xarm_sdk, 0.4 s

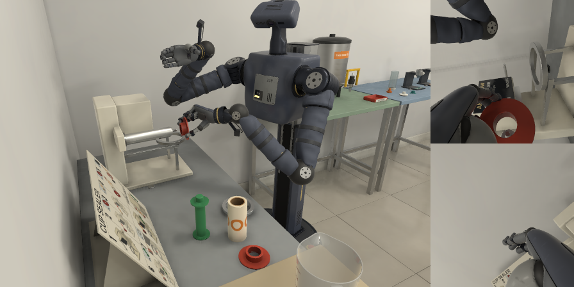R 481 -69 521, 53 85 0, 85 -53 -2, 96, tips 15 -12 123, 21 106 124, 4 106 125, -13 107 122, -28 104 102. L 479 -84 242, 84 -33 -43, 24 94 -26, 69, tips 15 -1 125, 24 -91 125, 6 -78 124, -10 -43 56, -22 -42 51. Base. Camera 1046 812 634, -57 -72 -40, -77 63 -2
right.set_servo_cartesian([480.5, -69.4, 521.2, -102.9, -88.8, -19.3])
right.set_gripper_position(850)
right.move_thumb(14.9, -12.0, 123.1)
right.move_index(21.1, 105.6, 124.2)
right.move_middle(3.9, 106.3, 125.3)
right.move_ring(-12.5, 106.7, 121.6)
right.move_little(-28.1, 104.4, 102.2)
left.set_servo_cartesian([479.4, -84.5, 242.0, -148.3, 60.0, -166.1])
left.set_gripper_position(607)
left.move_thumb(15.4, -1.0, 124.5)
left.move_index(23.5, -91.2, 124.8)
left.move_middle(6.3, -77.9, 124.4)
left.move_ring(-10.1, -42.6, 56.0)
left.move_little(-22.1, -41.7, 50.7)
base.move(0.0, 0.0, 0.0)

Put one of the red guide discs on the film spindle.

right.set_servo_cartesian([480.5, -69.2, 521.3, -104.2, -88.8, -18.0])
left.set_servo_cartesian([495.6, -87.7, 242.9, -147.6, 60.5, -161.1])
left.set_gripper_position(471)
left.move_thumb(18.4, -45.1, 118.6)
left.move_index(20.3, -64.2, 123.8)
left.move_middle(7.1, -65.8, 122.4)
left.move_ring(-10.2, -42.8, 55.8)
left.move_little(-21.6, -41.7, 51.0)
